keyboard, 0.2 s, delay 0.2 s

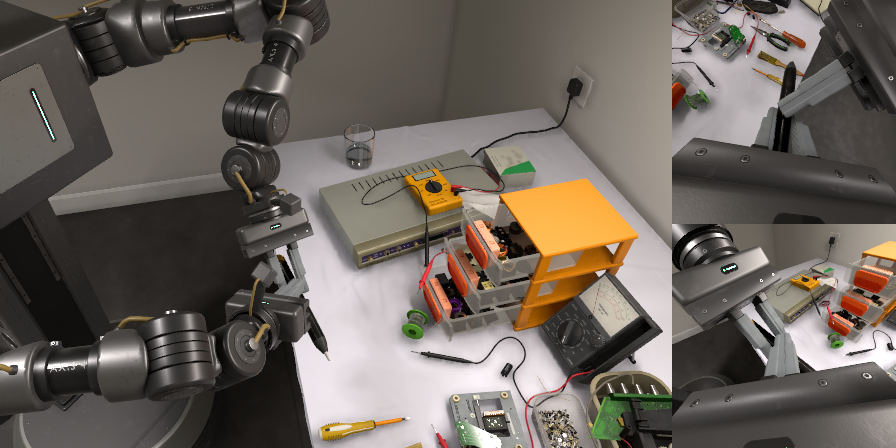R -69 675 551, 34 40 85, 94 -16 -30, 0. L -74 696 565, 31 73 -60, -89 0 -46, 21. Camera 1649, -1 70 72, 100 1 0

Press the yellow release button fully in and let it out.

R> a6 r8 s16 k1 l5 z40 L> x21
